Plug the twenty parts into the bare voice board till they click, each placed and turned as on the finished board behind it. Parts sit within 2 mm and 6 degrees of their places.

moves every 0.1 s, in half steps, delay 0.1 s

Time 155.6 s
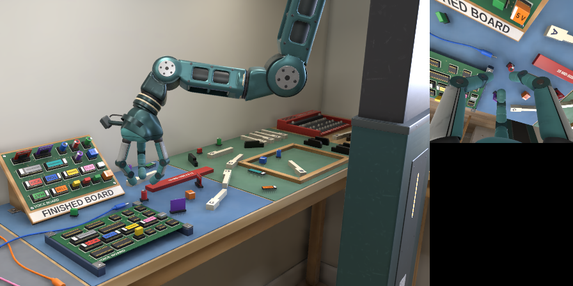C517 R465603519500600500580500560034t500475652i522513653m478513653e545544529

R499528513503508500500
R500522503
R500512500500500500500
hold
R500502500
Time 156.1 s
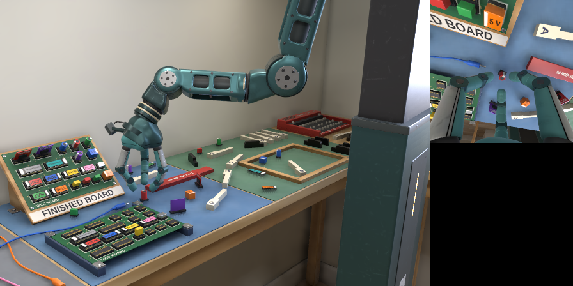C517 R464608522500600500584500555034t500475652i522513653m478513653e545544529

hold
hold
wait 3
R501498502
hold
R501500502
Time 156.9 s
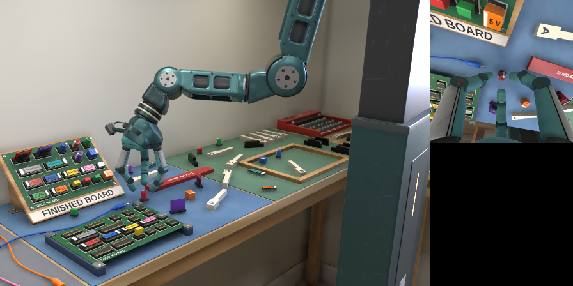C517 R464608522500600500584500555034t500475652i522513653m478513653e545544529

hold
hold
R500512500500502500500t500503500i497498500m503498500
R501526502500504500500t500505500i495497500m505497500
R501530502t500505500i495497500
R501524502t500505500i495497499m505497500
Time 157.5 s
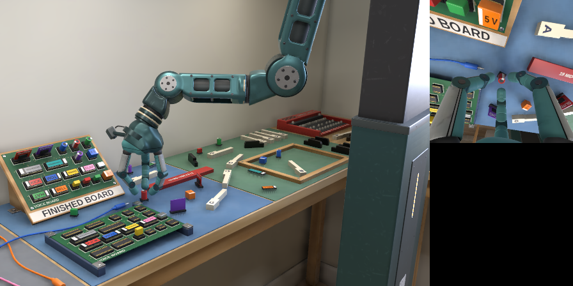C517 R465611522500600500584500554027t500478652i519511653m481511653e545543529

R500512500t500505500i494497499m505497500
Rt500505500i495497500m505497500
R500500500t500505500i496498500m505497500
Rt500505500i496497500m505497500
Rt500503500i495497500m505497500
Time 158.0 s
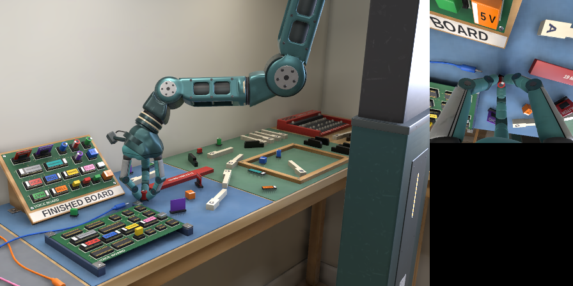C517 R464614522500600500585500553012t500486653i512507653m488507653e544543529

Rt500507496i490494494m510494494
Rt500515491i481489486m519489486
Rt500521487i474485479m526485479
Rt500520488i475485481
R499494498
